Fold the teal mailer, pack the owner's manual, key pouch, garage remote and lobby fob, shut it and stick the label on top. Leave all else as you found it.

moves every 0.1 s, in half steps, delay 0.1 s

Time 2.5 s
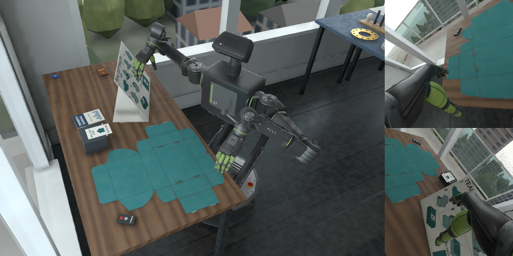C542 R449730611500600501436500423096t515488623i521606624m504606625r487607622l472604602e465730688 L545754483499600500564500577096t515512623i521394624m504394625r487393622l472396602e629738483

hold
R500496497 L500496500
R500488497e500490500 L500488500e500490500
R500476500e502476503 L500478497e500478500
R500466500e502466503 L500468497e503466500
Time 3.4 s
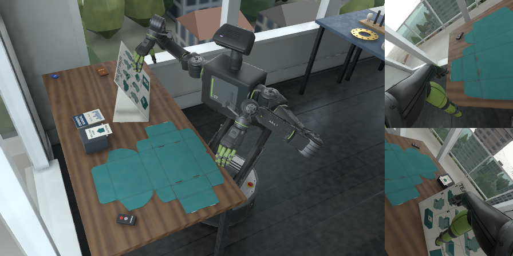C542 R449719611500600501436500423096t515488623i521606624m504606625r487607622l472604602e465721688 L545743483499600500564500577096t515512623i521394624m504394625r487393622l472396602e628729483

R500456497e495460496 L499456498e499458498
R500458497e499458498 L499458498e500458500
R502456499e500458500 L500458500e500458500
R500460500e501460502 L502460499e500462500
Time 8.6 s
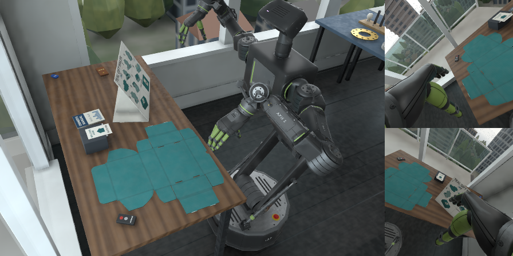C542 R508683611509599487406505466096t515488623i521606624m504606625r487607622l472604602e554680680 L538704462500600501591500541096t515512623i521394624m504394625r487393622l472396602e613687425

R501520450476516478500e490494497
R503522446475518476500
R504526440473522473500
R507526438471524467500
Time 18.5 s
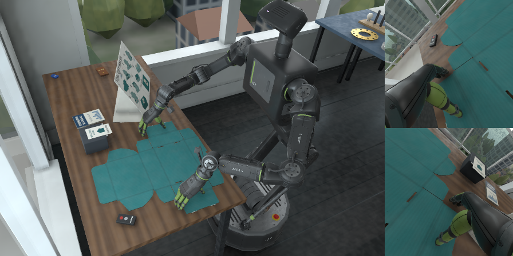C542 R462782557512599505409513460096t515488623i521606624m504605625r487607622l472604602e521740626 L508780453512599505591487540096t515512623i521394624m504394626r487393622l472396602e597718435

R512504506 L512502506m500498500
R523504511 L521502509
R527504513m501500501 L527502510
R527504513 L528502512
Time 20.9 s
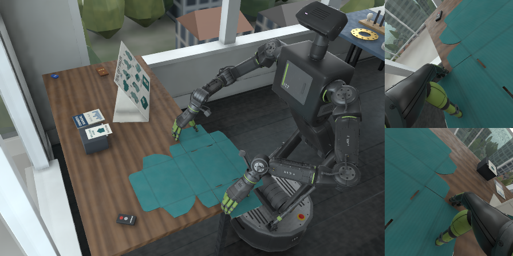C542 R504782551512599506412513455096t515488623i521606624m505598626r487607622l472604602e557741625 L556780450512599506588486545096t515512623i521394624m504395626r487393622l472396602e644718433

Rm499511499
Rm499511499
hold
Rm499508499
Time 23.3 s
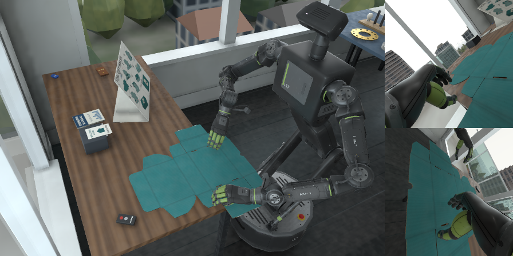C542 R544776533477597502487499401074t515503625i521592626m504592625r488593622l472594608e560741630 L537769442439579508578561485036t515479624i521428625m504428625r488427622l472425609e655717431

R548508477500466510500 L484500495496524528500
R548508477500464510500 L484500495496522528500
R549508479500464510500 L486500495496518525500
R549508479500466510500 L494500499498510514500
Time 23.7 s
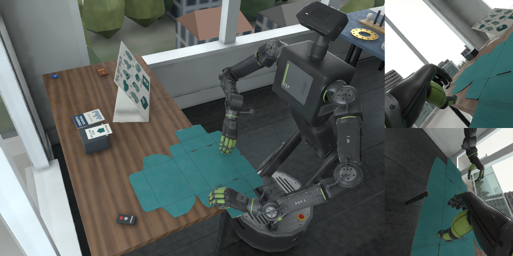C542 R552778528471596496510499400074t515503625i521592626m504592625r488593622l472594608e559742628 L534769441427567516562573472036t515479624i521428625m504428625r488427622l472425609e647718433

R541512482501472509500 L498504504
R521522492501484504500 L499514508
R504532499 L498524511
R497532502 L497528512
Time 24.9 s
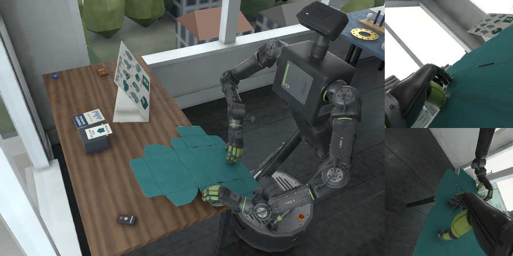C542 R559788523467594489530500405074t515503625i521591626m504591625r488593622l472594608e561744625 L528776450424563518556577469036t514479624i521428625m504428625r488427622l472425609e641726438

R488458497m500502501
R480452493502500496500 L501496502
R466458488503500488500
R440466479508502477500
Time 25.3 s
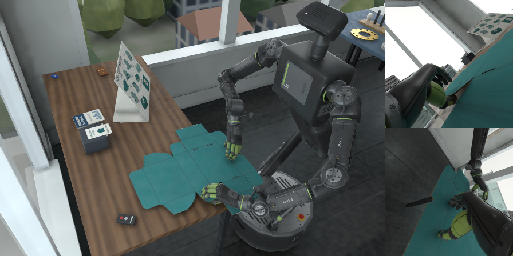C542 R556781522469595491530500405075t515503625i521592626m504593626r488593622l472594608e558742624 L527776452424563518556577469036t515479624i521428625m504428625r488427622l472425609e640727439

R418474473509502469500
R410480469508500467500
R410488469507500472500 Lt500499500
R416502470504500485500
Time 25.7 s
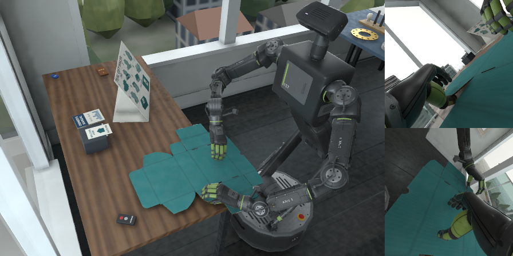C542 R539777516491600497529500404075t515503625i521592626m504593626r488593622l472594608e548735614 L527776452424563518556577469036t515479624i521428625m504428625r488427622l472425609e640727439

R428518476
R451530484
R475534493 L504490505499506498500
R490536500 L508476511499518498500
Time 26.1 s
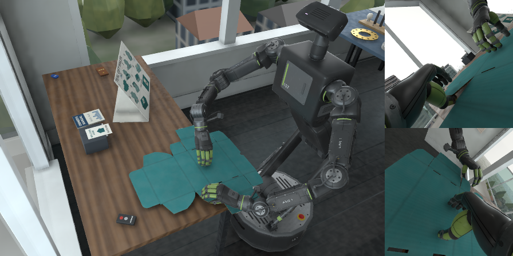C542 R526782511496600499530500404075t515503625i521592626m504593626r488593622l472594608e545732604 L527776452424563518556577469036t515479624i521428625m504428625r488427622l472425609e640727439

R497532502 L507460520496526495500
L498454528493524490500
Rt498502500m500499500 L484456539492522489500
Rt498503500 L471468546492520489500
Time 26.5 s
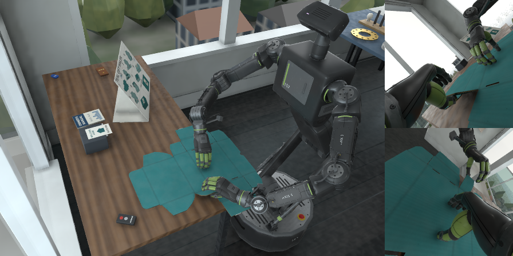C542 R526783510494600498529500404077t516500624i521592625m504592626r488593622l472594608e546733601 L528768457431567528553573457037t515479625i521428625m504428625r488427622l472425609e638719435

L467480549493518490500
Rt498504501 L466492552492516493500
R501524509t497505501m499500500 L467504554495516496500t501498499
L472516553499512498500
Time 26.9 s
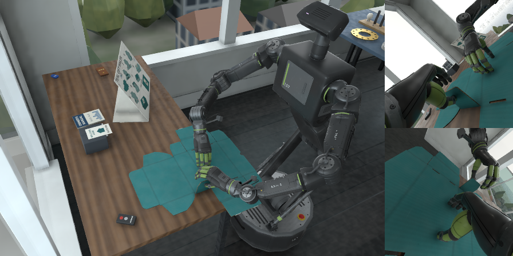C542 R526783510495600498529500404077t516499624i521592625m504592626r488593622l472594608e546733601 L521765468439572533551567446036t515479624i521428625m504428625r488427622l472425609e628713436

Rm499500499 L477526547500508500500
Rt497506500 L481532539t501500500
L486534528
Rt496506500m501500500 L490532520t501500501
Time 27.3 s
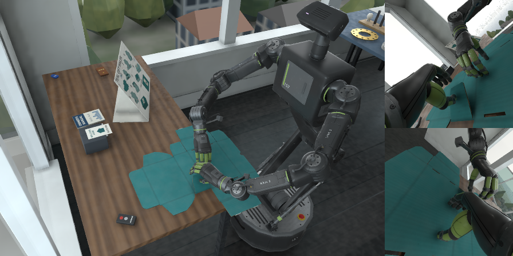C542 R525784510495600499529500404077t516500624i521592625m503592625r488593622l472594608e546733601 L517771476441573536548567444035t515478624i521428625m504428625r488427622l472425609e620716442

hold
Rt496507501 L506484491t501501501
L514458472
Ri500499500 L519454459500498500500t500501500
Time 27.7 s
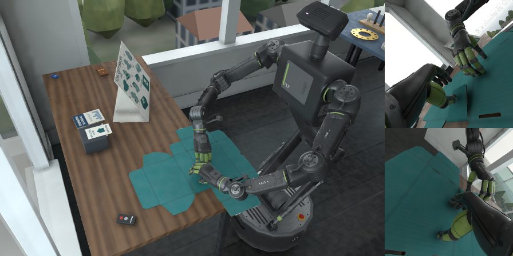C542 R525784510495600499529500404077t516500624i521593625m504592625r488593622l472594608e546733601 L517772477441573536548567444035t516478625i521428625m504428625r488427622l472425609e619718444

Rt495507501 L523464451500494500500e531468468
Rt495508500 L526476447500488500500
Ri501498500 L523488453500486500500t499500500
L514494475
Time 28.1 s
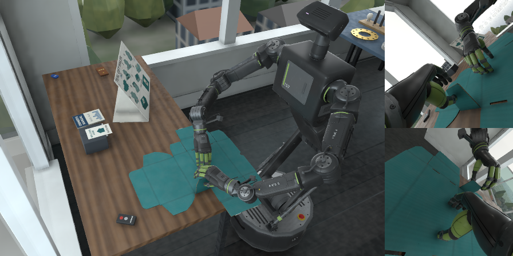C542 R526784510495600499529501404077t516500624i521593625m504592625r488593622l472594608e546733601 L522765466439573532552567447036t516478625i521428625m504428625r488427622l472425609e626712437

Rt495509500
hold
L497500502
Rt494510501 L498500501
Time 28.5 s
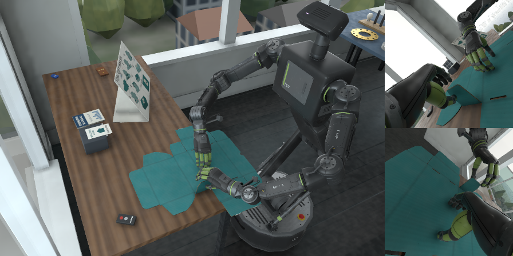C542 R525784510495600499529501404077t516500624i521593625m504592625r488593622l472594608e546733601 L523765464438572531553567448036t515478625i521428625m504428625r488427622l472425609e629712435

Ri500497501
hold
Rt494510500
Rt494511500 L498500501
Ri501497501 L497500502
R500524507
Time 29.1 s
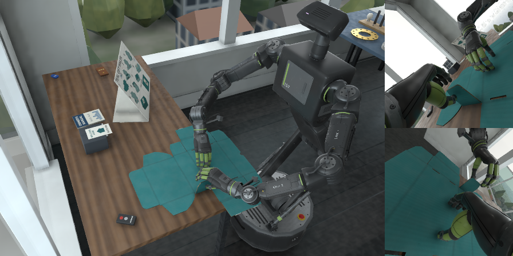C542 R526784510495600499529500404077t515501624i521593625m504592625r488593622l472594608e546733601 L523765464438572531553567448036t515478625i521428625m504428625r488427622l472425609e629712436

Rt494511500 L498500501
Ri501496500
R500522507t494508500i501499500m500503500r500503500l500503499 L501498502t500503500i500497500m500496500r500497500l500497500
R502500506t493507501i500500501 L529488513503500498500t500515500i500485500m500485500r500487500l500486500
R502470506i500500501 L563474526505502494500t500519500i500481500m500483501r500485501l500482498
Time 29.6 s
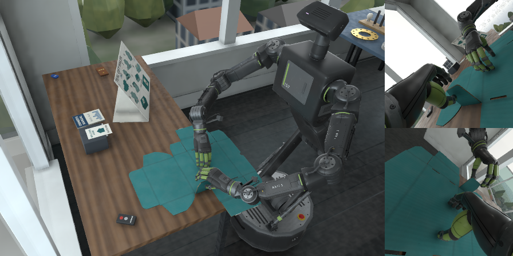C542 R525784510495600499528500404077t516501624i521593625m504592625r488593622l472594607e546733601 L523765464438572531553567448037t515479625i521427625m504427625r488427622l472425609e629712436

R504462505t497502500 L558476522t500516500m500485500r500486500l500486498e547468473
R505474504t504494499i500501499 L529484513r500491499e506468488
Rt506492499i500502499 Lr500495499e483472497
Rt505493500 L500498503e478472501
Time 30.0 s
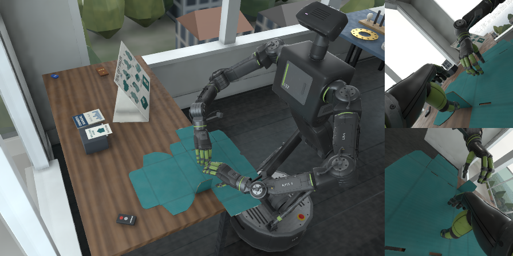C542 R526779511495600499529500404073t510506625i521593626m504595625r487595622l472596607e545732603 L532762467441573533554567449073t515497625i521409625m504409626r488410622l472406608e637706431

Rt502496500 Le477470502
Rt501498500 Le475470503
R495490511496502501500t501509500i500492500m500491501r500492500l500493503 L513498508499500498500e487472499
R474466532483510500500t500512500i500488500m500487501r500488500l500489503 L544496530496500495500e522478489
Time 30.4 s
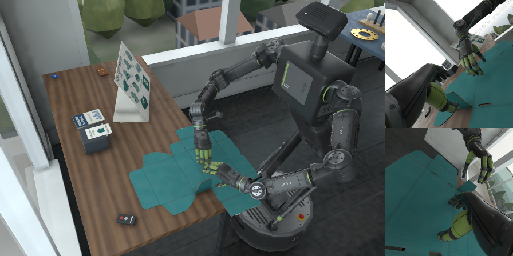C542 R525779511495600499529500404081t515499624i521595625m504595625r487595622l472596607e545732603 L532762468441573533554567449075t515498625i521409625m504408625r488408621l472406608e633700431

R453444554471516501500t500512500i500488500m500488500r500488500l500488502 L572500554491500491500e553486481
R444434566466518500500t500511500i500489500m500488500r500488500l500490500 L581508570479502485500e554488483
R444436566466518500500t500510500i500488500m500489500r500488500 L577516575471504481500e537496490
R442438562466518500500t500509500i500495500m500495500r500495500l500494499 L567520575469506481500
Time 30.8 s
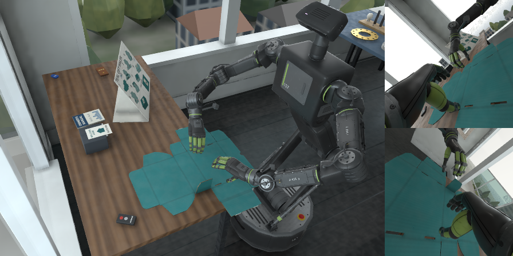C542 R517769519494598482520483403054t515512625i521581626m504581625r488582622l473581610e546731617 L545763477446580527558559444075t515498625i521408625m504408625r488408621l472406608e642696428

R441448558466518500500t500502500i500495500m500496500r500495500 L565526576467506479500
R443468551466518500500t500503500 L557526578466506480500
R447492546465518503500i500497500 L547526577465508483500
R448518541466518505500t500501500 L533526580467508485500e452544523
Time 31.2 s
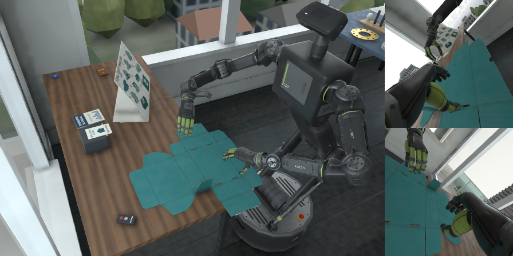C542 R504758530489590459508459409040t515519625i521573626m504573625r488574622l472576609e551732629 L559769492459591508563534430075t515498625i521408625m504408625r488408621l472406608e648704428

R448536533466520505500t500501500 L525526578465508486500
R448546531466520505500 L521526579465508486500
R450550529469520505500 L518524569469508488500
R451550528469520505500 L513512538482504493500
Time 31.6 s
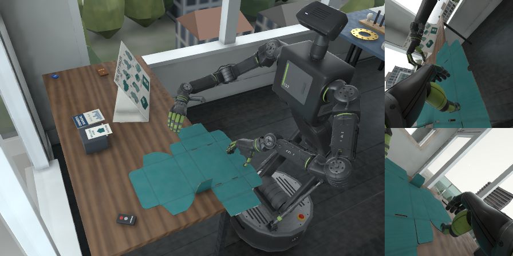C542 R492764537479577439497437422037t515521625i521572626m504573626r488573622l472575609e560742629 L565775509470594487560508421075t515498625i521408625m504408625r488408621l472406608e635713434

R461546521472516506500 L507506510
R484538505484510505500 L504518499500500500500
R501532492 L503532498
R507530490 L500532497
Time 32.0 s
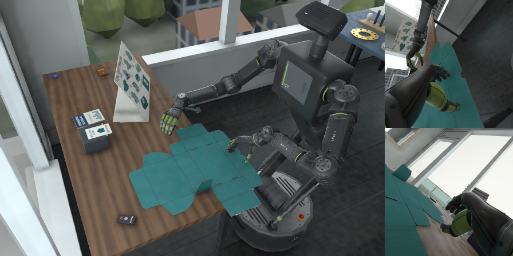C542 R484773541470563428491423437037t515521625i521572626m504573626r488573622l472575609e565750618 L567778513472594480559500419075t515498625i521408625m504408625r488408621l472406608e629717438

R507524490e497500490 L498528497
R505512494e496498495 L496528498
R505502494 L497524500
R513498478 L499514498
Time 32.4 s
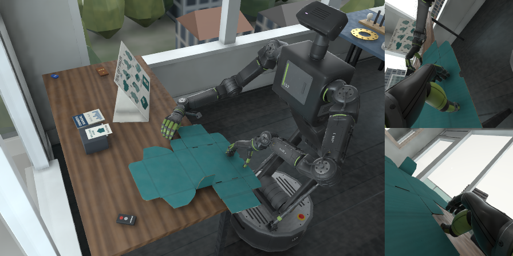C542 R485778539469563428491423437037t515521625i521572626m504573626r488573622l472575609e565750616 L566785513472594480559500419075t515498625i521408625m504408625r488408621l472406608e630720439

R520498463
R524498455
R521498460 L500494497m499500500
R512498476 L498474497
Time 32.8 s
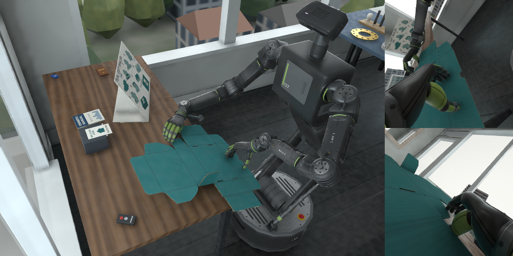C542 R487778534469563428491423436037t515521625i521572626m504573626r488573622l472575609e567752614 L566787513472594480559501419075t515498625i521408625m504408625r488408621l472406608e630721439

L492458493
L484452492502500496500i499500500
L473458483506500491500
Rt500501500 L455468469511500482500e466430490
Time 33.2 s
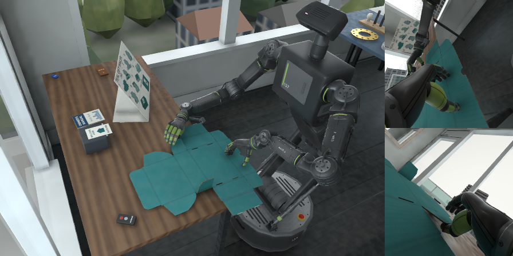C542 R489778530469563429491423436037t515521625i521572626m504573626r488573622l472575609e567753613 L564780512473594481559500419075t515498625i521408625m504408625r488408621l472406608e629716438

L439478458515500477500e458422496
L429480453518498474500i501500500e460446507
L427484451518498474500e471488514
L430496455514500482500e475520520
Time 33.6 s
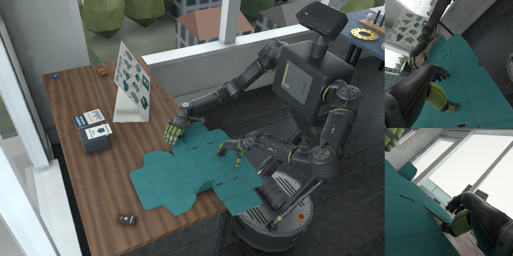C542 R489778530469563429491423436036t515521625i521572626m504573626r488573622l472575609e567753613 L552775504488599490559499419075t515498625i521408625m504408625r488408621l472406608e621703437

L434512457e473526524
L448524466
L466530478
R509486499502490499500t500501499 L487536489
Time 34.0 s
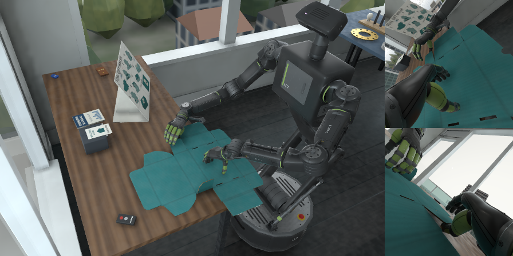C542 R489778530469563429491423436036t515521625i521572626m504573626r488573622l472575609e568753613 L538777495496600497559500419075t515498625i521408625m504408625r488408621l472406608e616707442

R516468498503478500500 L496536495
R520456490508474501500 L502528499i499500500
R521454475513476501500
R519460459514480499500
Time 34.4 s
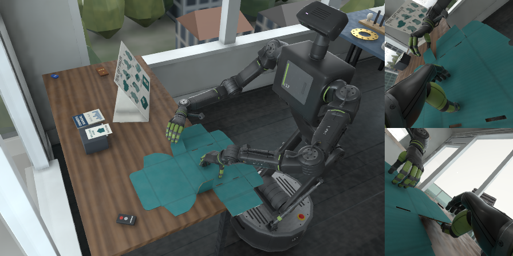C542 R492773529478565427500425434037t514521624i521572626m504573626r488573622l472575609e563750615 L535781494494600498559502419075t515499625i522410625m504408625r488408621l472406608e615711444

R519472449513482501500t501502500e465472489 Li498497500
R520484443510482500500
R522498442507482500500 Li498496500
R525512442504486499500 Lt501498500
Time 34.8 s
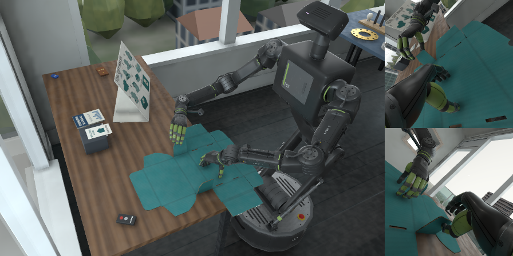C542 R497767519488571431510432428036t515521624i521572626m504573626r488573622l472575609e556744612 L535781494494600499558502419075t515499625i522411625m504408625r488408621l472406608e615711444

R524522448503490500500 Li498495500
R521530457t501501501
R514532468 Lt501498500i497494500
R511534477t501501501
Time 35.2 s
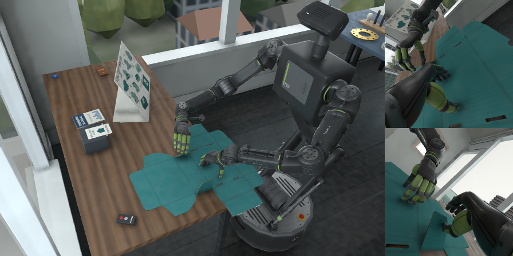C542 R502772508493573432516434427036t515522624i521572626m504573626r488573622l472575609e555744603 L535781494494600499558502419075t515499624i522410625m504408625r488408621l472406608e615711444

R507532482t501500500
R500508500 Li497494500
R489470518t500499500
R480454537t500498500 Li497494499
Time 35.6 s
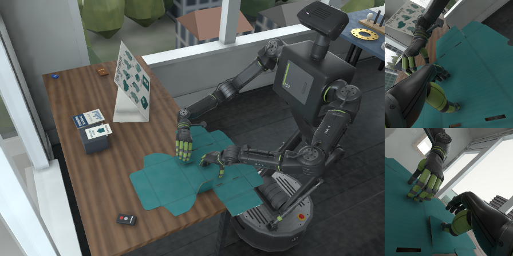C542 R504777505493573432516433427034t516523625i521572626m504573626r488573622l472575609e557745599 L535781494494600499558502419075t515498624i521409626m504408625r488408621l472406608e615711444

R477456547
R474470553499506498500
R471482556497514500500t499500500e504500549
R479492540497514500500 Li500497500
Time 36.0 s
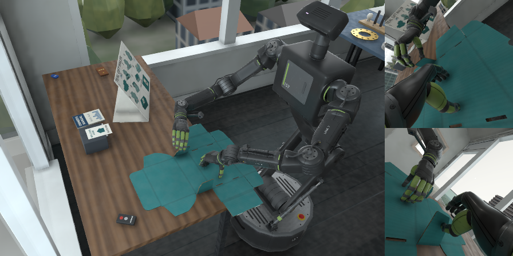C542 R499768514492573432514433427036t516521625i521572626m504573626r488573622l472575609e555743607 L535781494495600498558502419077t515499624i519406625m504409625r488408621l472406608e614711444

R490496517 Li500498500m500499501
Lt501497501
Li501499500
Lt500497501m500499501
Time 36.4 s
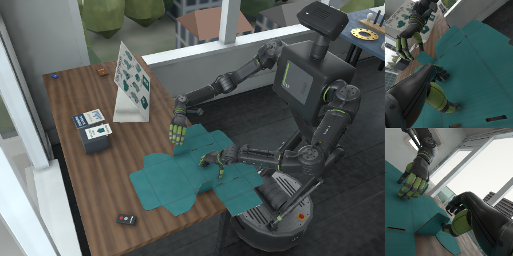C542 R496767520488572432510433427036t515522625i521572626m504573626r488573622l472575609e556744612 L535781494494600498559502419077t515499624i520406625m504409625r488408621l472406608e615711444

hold
Li501500499
R499500498 Li501500500m500499500
Lt500493500i501503500m499501500
